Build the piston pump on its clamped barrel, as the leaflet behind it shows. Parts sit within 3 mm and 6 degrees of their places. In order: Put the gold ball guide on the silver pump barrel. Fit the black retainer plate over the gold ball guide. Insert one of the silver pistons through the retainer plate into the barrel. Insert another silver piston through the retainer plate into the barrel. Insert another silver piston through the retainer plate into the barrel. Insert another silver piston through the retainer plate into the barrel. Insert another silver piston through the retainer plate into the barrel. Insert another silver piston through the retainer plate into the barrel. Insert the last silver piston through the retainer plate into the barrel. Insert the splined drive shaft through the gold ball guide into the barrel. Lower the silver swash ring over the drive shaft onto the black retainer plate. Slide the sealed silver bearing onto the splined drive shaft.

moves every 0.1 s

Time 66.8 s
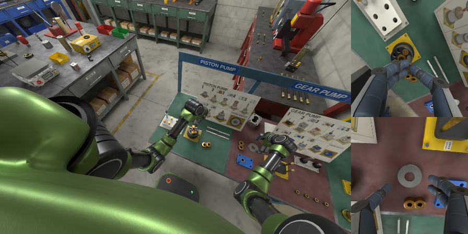C558 R647706321500600500476500403076t500453645i512547647m488546647e578651245 L538680353499600500588500547000t500508645i512492646m488490647e469654285

L499500499
hold
hold
L499504500497500499500
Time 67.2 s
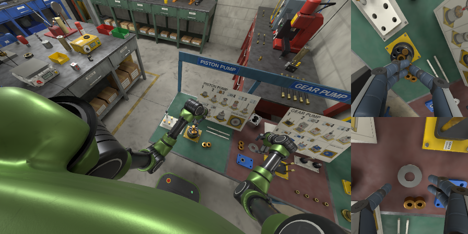C558 R647706321500600500476500403076t500453645i512547647m488546647e578651245 L538680353500600500589500546000t500508645i512492646m488490647e468654284

L498508501494500498500
L498511501
L498512501
L498513499
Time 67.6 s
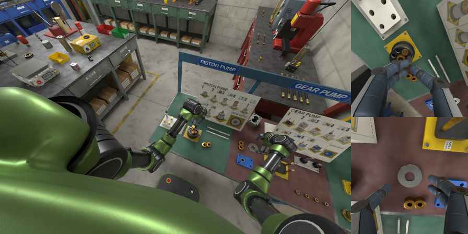C558 R647706321500600500476500403076t500453645i512547647m488546647e578651245 L538684354502600495589501546000t500508645i512492646m488490647e468654285

L497515498
L497518498
L497521499
L498524499
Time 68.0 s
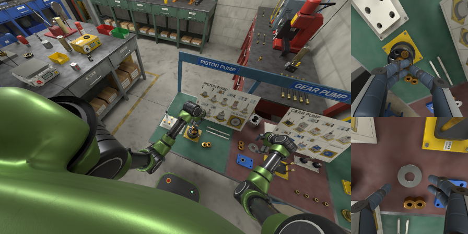C558 R647706321500600500476500403076t500453645i512547647m488546647e578651245 L538689354502600495589500546000t500508644i512492646m488490647e467655284

L498526499
L498521499
hold
hold
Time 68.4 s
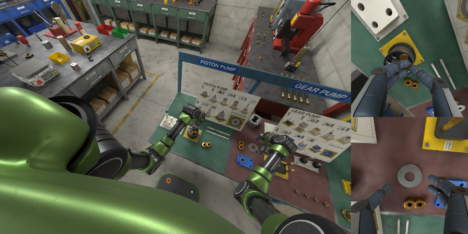C558 R647706321500600500476500403076t500453645i512547647m488546647e578651245 L538694354502600495589500546000t500508644i512492646m488490647e467655283

hold
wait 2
L498498499t500488494i500510495m500511494
L499494500t500498498i500502498m500504497
L502492505t500508501i500493500m500495499
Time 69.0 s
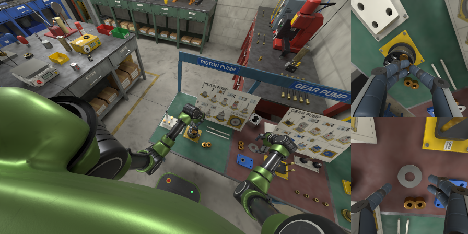C558 R647706321500600500476500403076t500453645i512547647m488546647e578651245 L538694354502600495589501546000t500508644i512492646m488490646e466655283

L506492511t500512501i500490500m500492500
L508495514i500489501m500491500
L507501512m500494501
L504507508i500497500
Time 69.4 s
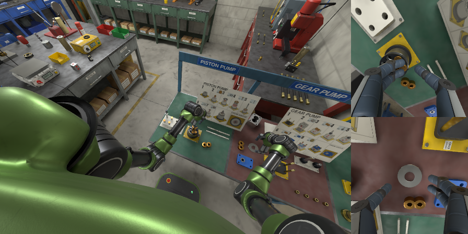C558 R647706321500600500476500403076t500453645i512547647m488546647e578651245 L540693357502600495589501546021t500520645i512482646m488482646e469654287

L502513504i500499500
L500515501
L499516499
L499514499
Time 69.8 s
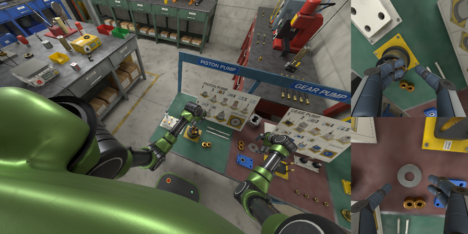C558 R647706321500600501476501403076t500453645i512547647m488546647e579652246 L541696359502600495589501546021t500520645i512481646m488482645e470653288

hold
hold
Lm500499503
hold
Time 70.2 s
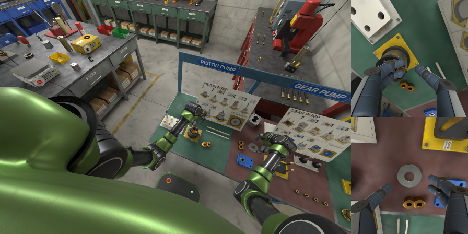C557 R647706322500600501476501403076t500453645i512547647m488546647e579651247 L542696359502600494589501546022t500520645i512481646m488481644e471653289

Lm500499504
hold
Lm500499505
hold
L498507499m500499505
L498497499
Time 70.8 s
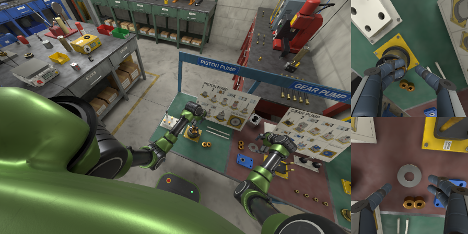C557 R647706322500600501476501403076t500453645i512547647m488546647e579651247 L542695359501600494589501546021t500520645i512481646m488482646e471653289

L494489500501498499500
L480486503501494499500
L463486505502491500500
L446492507502490500500m500500498
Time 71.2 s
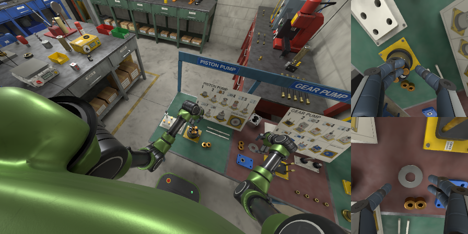C558 R647706321500600500476500403076t500453645i512547647m488546647e578651245 L535692359502600495586501551022t500520645i512481646m488480650e468654286

L436499510502490501500m500501497
L431505512502491501500
L430508513501491501500
L429510513501492501500
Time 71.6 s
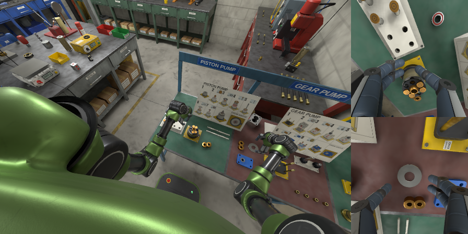C558 R647705321500600500476500403076t500453645i512547647m488546647e579651245 L515693364502600497580500560022t500520645i512481646m488482647e461656281

L430510513501492501500
L430510513502492501500
L435511511502491501500
L447514509502490502500
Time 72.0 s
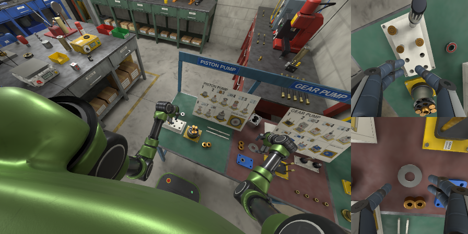C558 R647706321500600500476500403076t500453645i512547647m488546647e579651245 L496696367502600499576500565022t500520645i512481646m488481647e456657275

L463517505501491502500
L479519503501493502500
L490519501
L496514500
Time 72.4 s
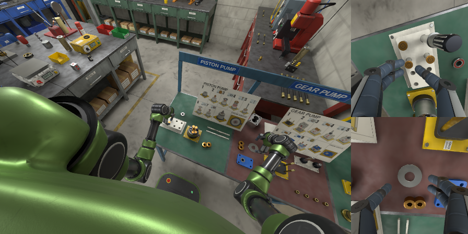C558 R647706321500600500476500403076t500453645i512547647m488546647e579651245 L487702369500600500570500572022t500520645i512481646m488481647e455657273

hold
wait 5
L500499499
hold
hold
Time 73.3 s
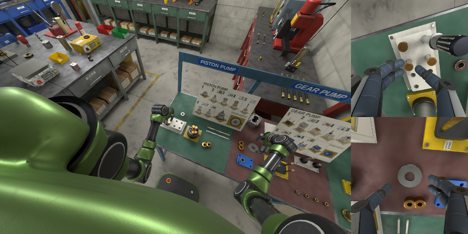C558 R647706321500600500476500403076t500453645i512547647m488546647e579651245 L487704369500600500570500572022t500520645i512481646m488481647e454657273

hold
Lt500495500i500504500m500505500
hold
Lt500495500i500504500m500505500
Lt500495500i500504500m500505500
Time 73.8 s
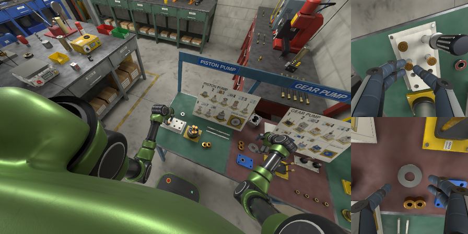C558 R647706321500600500476500403076t500453645i512547647m488546647e579651245 L487704369500600500570500572013t500515645i512485646m488486647e454657273

Lt500495500i500504500m500505500
Lt500495500i500504500m500505500
Lt500501500i500504500m500505500
Lt500501500i500499500m500506500
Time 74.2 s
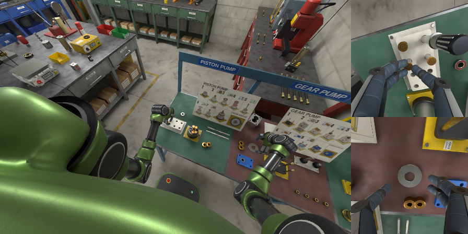C558 R647706321500600500476500403076t500453645i512547647m488546647e579651245 L487704369500600500570500572007t500513646i512489647m488490647e454657273

Lm500506500
Lt500493498i500503499m500504498
Lt500492497
Li500505499
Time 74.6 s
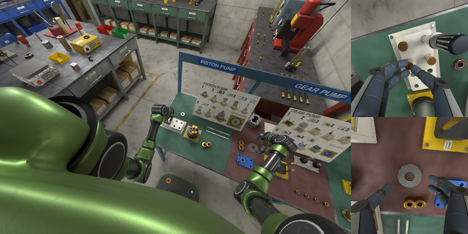C558 R647706321500600500476500403076t500453645i512547647m488546647e579651245 L487703369500600500570500572002t500511645i512488646m488494646e454657273

Lt500495498m500502499
Lt500496499i500505498m500502499
Lt500495499m500503499
Lt500495498i500506497m500503498
Lt500494497i500507497m500504498
hold
Lt500492497i500508497m500505498
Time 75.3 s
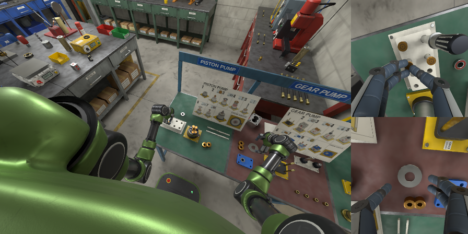C558 R647706321500600500476500403076t500453645i512547647m488546647e579651245 L487703369500600500570500572000t500508644i512489646m488494646e454657273

L499499499t500491496i500509496m500506497
L499493499
L501485499500501500500t500490496i500511496m500507497
L505474497500504499500
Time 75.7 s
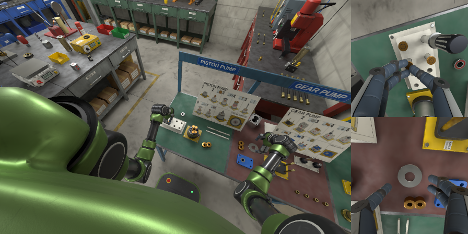C558 R647706321500600500476500403076t500453645i512547647m488546647e579651245 L487703369500600500570500572000t500508644i512488646m488495645e454657273

L513467493500507500500t500488494i500512495m500508496
L528466485500509500500
L542468477500509500500
L551471472500508500500
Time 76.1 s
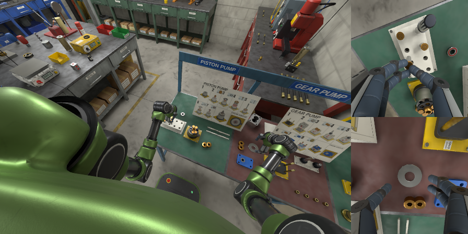C558 R647706321500600500476500403076t500453645i512547647m488546647e579651245 L494692366500600500575500566000t500507644i512488647m488496645e455657274

L556473469500508499500
L557475469500508499500
L558476469500508499500
L557478470500508499500
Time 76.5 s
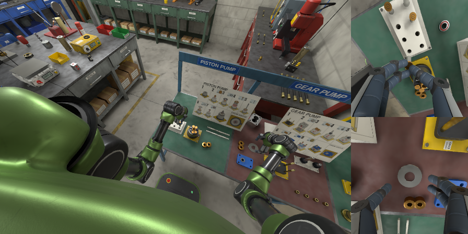C558 R647706321500600500476500403076t500453645i512547647m488546647e579651245 L509686358500600500580500560000t500507644i512488647m488496645e457657274

L553481471500509500500
L543489476499509500500
L530495483499509500500
L517499490
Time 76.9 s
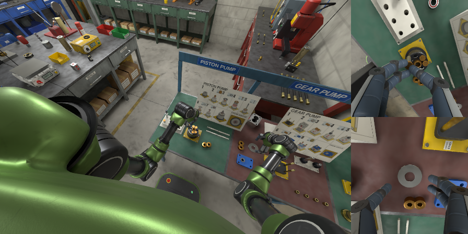C558 R647706321500600500476500403076t500453645i512547647m488546647e578651245 L526680349500600500586500552000t500507644i512488647m488496645e461656277

hold
hold
L500499499500501499500
L499499499
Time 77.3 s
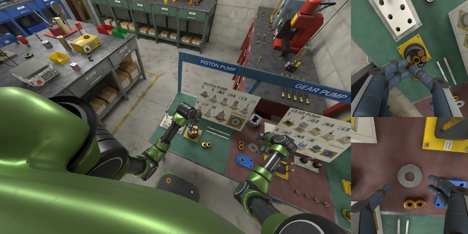C558 R647706321500600500476500403076t500453645i512547647m488546647e579651245 L528680348500600500587500549000t500507644i512488647m488496645e461656277

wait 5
L498500499
hold
hold
hold
L499503499
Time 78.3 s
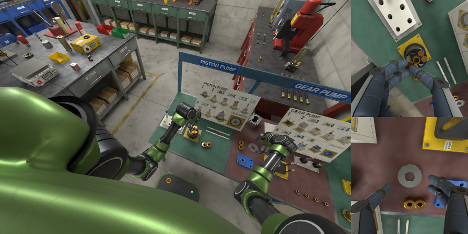C558 R647706321500600500476500403076t500453645i512547647m488546647e579651245 L528681348500600500587500549000t500507644i512488647m488496645e461656277

L500507498501500499500
L500510498
L500511498
L498512499500500499500
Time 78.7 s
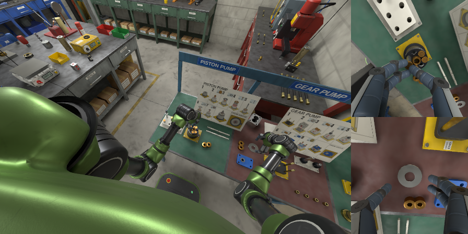C558 R647706321500600500476500403076t500453645i512547647m488546647e579651245 L528683347501600500587499549000t500507644i512488647m488496645e460657276

L497515498
L497519499
L497525498
L497530498
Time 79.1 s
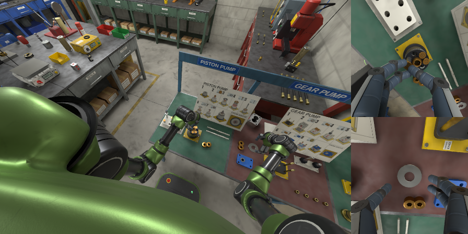C558 R647706321500600500476500403076t500453645i512547647m488546647e579651246 L528686348502600501587498549000t500506643i512486647m488498644e459657275

L498530498
L498524498
hold
hold
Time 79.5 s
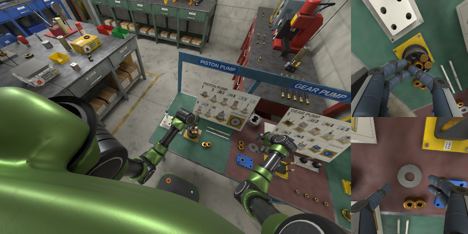C558 R647706321500600500476500403076t500453645i512547647m488546647e579651246 L528692348502600501587498549000t500506642i512486647m488498643e458657274

hold
L496508498
hold
L496506498
L497500498t500495498i500510496m500499500
L496494498t500506501i500501498m500490502
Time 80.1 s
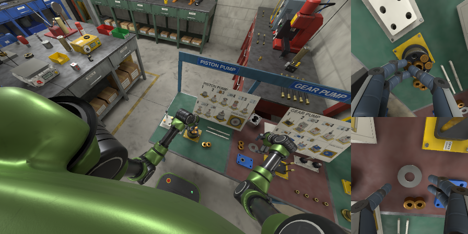C558 R647706321500600500476500403076t500453645i512547647m488546647e579651246 L528693348502600501587498549000t500506643i512487647m488498643e458657274

L492492496t500512503i500495500m500484503
L487492494t500513503i500494501m500483504
L486496493i500493501m500488502
L487501494i500497501m500495501
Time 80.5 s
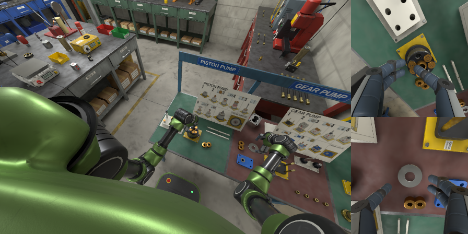C558 R647706321500600500476500403076t500453645i512547647m488546647e579651245 L525691346502600500587498549019t500518645i512483647m488483647e457657272

L491511496t500501500i500499500
L495518498
L497524499
L497528499
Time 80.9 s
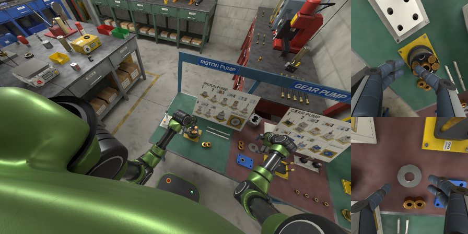C558 R647706321500600500476500403076t500453645i512547647m488546647e579651246 L524693346503600501587497549021t500519645i512481647m488481647e455657270

L497524499t500501501
hold
hold
Lt500503503
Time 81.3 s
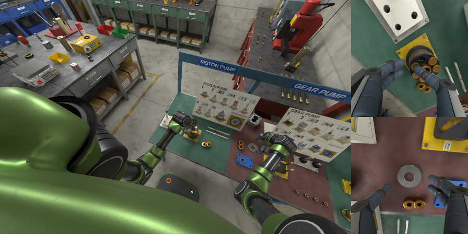C557 R647706322500600501476501403076t500453645i512547647m488546647e579651247 L525696347504600502587495548019t500517643i512481647m488481647e455657271

Lt500504503
Lt500505504
L494513497
L494502497t500506505
L493492499498499503500t500507504
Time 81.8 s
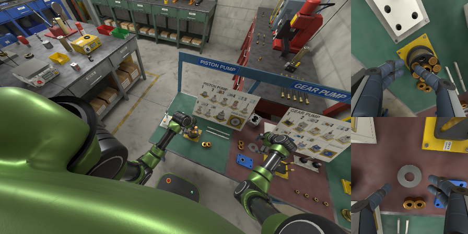C557 R647706322500600501476501403076t500453645i512547647m488546647e579651247 L524695346504600502587496548021t500519646i512481647m488481647e455657270

L485487510498495503500
L476486524499491503500
L465490538499489502500t500499500
L456498546500489501500t500497498
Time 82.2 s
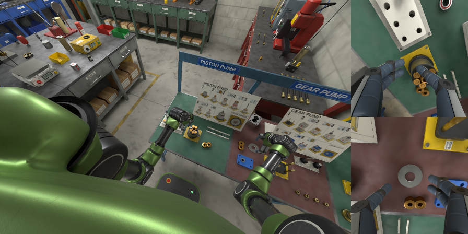C558 R647706321500600500476500403076t500453645i512547647m488546647e579651245 L517692353501600500583499556025t500523648i512481647m488481647e456657271

L451505552500491501500
L449509554500492501500t500497498
L449512555500492501500t500499499
L451513553500491501500
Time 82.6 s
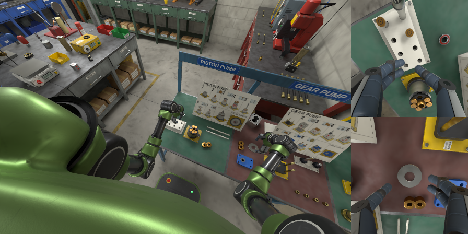C558 R647706321500600500476500403076t500453645i512547647m488546647e579651245 L502695370501600500578500563021t500520645i512481647m488481647e458656278

L459515544501490501500
L468517533501490501500
L480519519501492501500
L489520509
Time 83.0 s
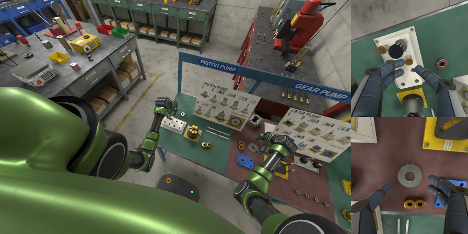C558 R647706321500600500476500403076t500453645i512547647m488546647e579651245 L493700379500600500572500570022t500520645i512481647m488481647e458655284

L495515503
hold
hold
L500501499
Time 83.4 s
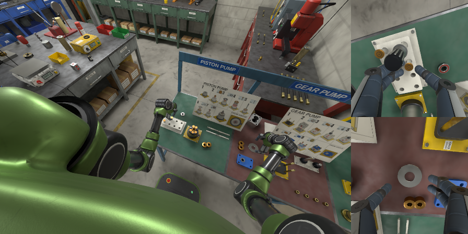C558 R647706321500600500476500403076t500453645i512547647m488546647e579651245 L492703380500600500570500571022t500520645i512481647m488481647e458655284

hold
L500500499
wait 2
Lt500495500i500506500m500505500
hold
Lt500495500m500506500
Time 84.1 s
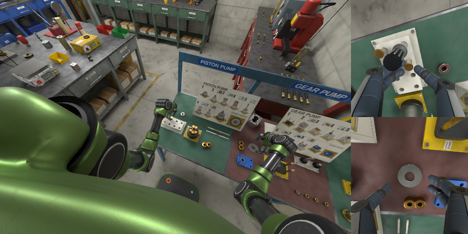C558 R647706321500600500476500403076t500453645i512547647m488546647e579651245 L492704380500600500570500571015t500517645i512485647m488484647e458655284

Lt500495500i500506500m500506500
Lt500495500i500506500m500506500
Lt500495500i500506500m500506500
Lt500501500i500506500m500506500
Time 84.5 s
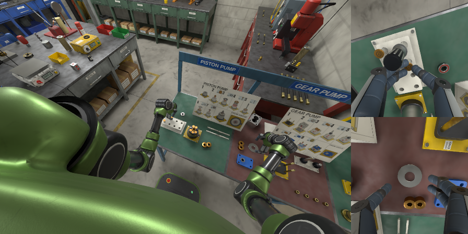C558 R647706321500600500476500403076t500453645i512547647m488546647e579651245 L492703380500600500570500571006t500512646i512490647m488489647e458655284

Li500506499m500507499
Lt500493497i500506497m500506497
Lt500490497i500505497m500505497
Lt500490496i500505497m500504497
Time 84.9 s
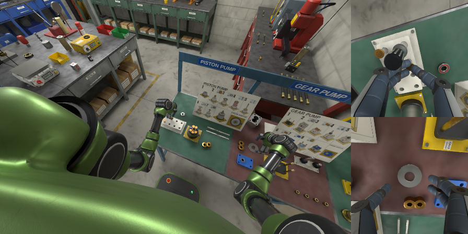C558 R647706321500600500476500403076t500453645i512547647m488546647e579651245 L492703380500600500570500571001t500511645i512494647m488493647e458655284

Lt500492497m500506497
Lt500491497i500507497
Li500508497m500508497
Lt500490496i500509496m500508496
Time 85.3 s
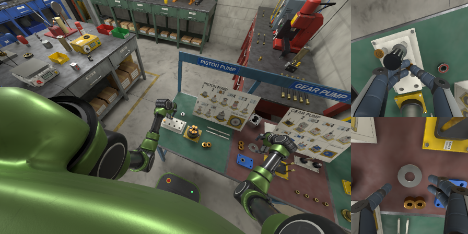C558 R647706321500600500476500403076t500453645i512547647m488546647e579651245 L492703381500600501570500571000t500509645i512493647m488492647e458655284

hold
Lt500489495i500510495m500510495
L499497499t500488494i500511495m500511495
L499490499
L500479498500501500500
L503466496500504500500t500490496i500509496m500509496
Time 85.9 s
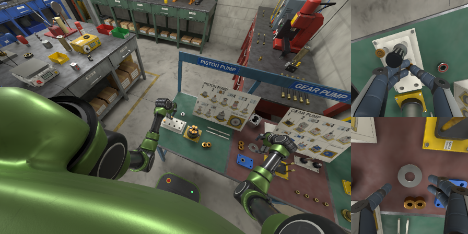C558 R647706321500600500476500403076t500453645i512547647m488546647e579651245 L492701380500600500570500571000t500509644i512492647m488492647e458655284

L513460490500507500500
L529461479500509500500
L542466471500510500500t500488495i500510495m500510495
L552471464499509500500t500487494i500511495m500511495
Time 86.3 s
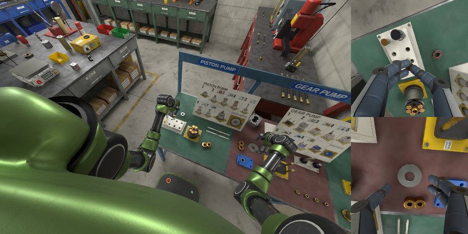C558 R647706321500600500476500403076t500453645i512547647m488546647e579651245 L499690376500600501576500565000t500509645i512493647m488492647e459655284

L555475461499509499500t500485493i500512494m500513494
L557477460499508499500
L557479460500509499500m500512494
L557480460500509500500
